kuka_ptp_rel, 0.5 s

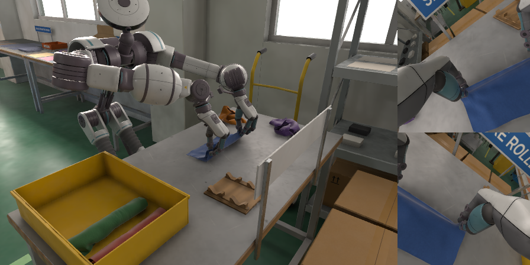R joints 132 39 -110 102 71 -65 69, 784 -108 903, -19 -1 -98, 98 0 -19, 0, tips 20 47 154, 32 62 155, 6 63 155. L joints 98 39 -64 102 53 -89 55, 781 122 903, -19 0 -98, -98 0 19, 0, tips 19 -48 154, 29 -65 155, 5 -63 155. Torso joints 381. Base. Camera 1386 -961 1465, -56 71 -42, 78 62 1

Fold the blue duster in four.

R: PTP_REL {A1 -2.73, A2 -3.22, A3 1.03, A4 -8.57, A5 4.52, A6 0.11, A7 -6.16}
L: PTP_REL {A1 0.34, A2 -3.39, A3 -0.26, A4 -8.54, A5 1.51, A6 0.81, A7 -4.61}
